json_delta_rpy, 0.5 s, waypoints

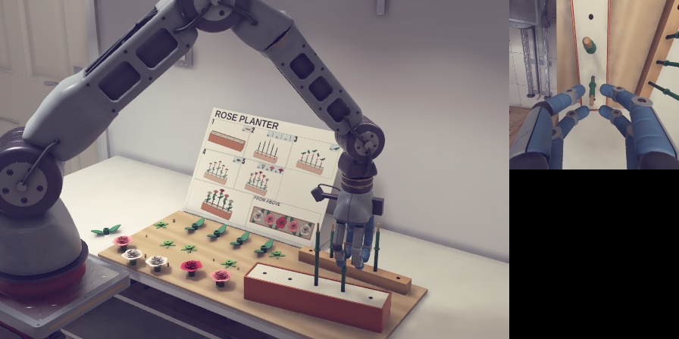R 665 -407 145, 0 -1 -100, 99 17 0, 21, tips 18 -20 147, 18 16 147, -18 15 146, -18 -16 146. Base. Camera -416 -927 802, 76 53 -37, 57 -82 0

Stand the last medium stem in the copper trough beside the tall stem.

{"arm": {"position": {"x": 9.5, "y": 0.2, "z": 71.6}, "rotation": {"roll": -0.1, "pitch": -0.1, "yaw": -0.7}, "grip": 0.18, "thumb": {"thumb_x": 0.0, "thumb_y": 0.2, "thumb_z": -0.9}, "index": {"index_x": 0.0, "index_y": 2.8, "index_z": 0.0}, "middle": {"middle_x": 0.0, "middle_y": 3.4, "middle_z": 0.0}, "ring": {"ring_x": 0.0, "ring_y": -2.6, "ring_z": 0.0}}, "base": {"forward": 0.0, "left": 0.2, "turn_left": 0.0}}
